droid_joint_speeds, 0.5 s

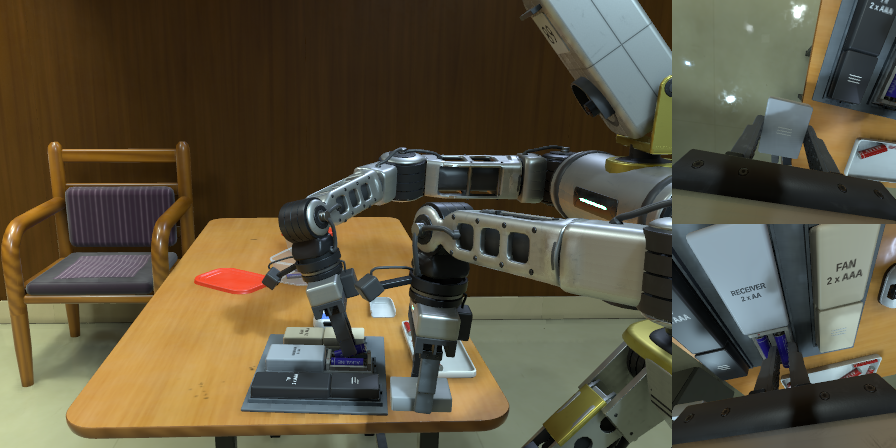R joints 92 10 -98 62 -68 93 61, 474 -31 40, -31 6 -95, -17 -98 0, 13. L joints 100 46 -100 116 90 -82 60, 409 160 63, 10 -2 -99, -17 -99 0, 53. Torso joints 228. Base. Camera 593 825 438, -11 -97 -23, -99 12 0

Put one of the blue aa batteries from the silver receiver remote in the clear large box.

[0.10, 0.08, 0.05, 0.14, 0.05, 0.05, 0.09, 0.92, 0.00, 0.00, 0.00, 0.00, 0.00, 0.00, 0.00, 0.61, 0.000, 0.000, 0.000, 0.000]
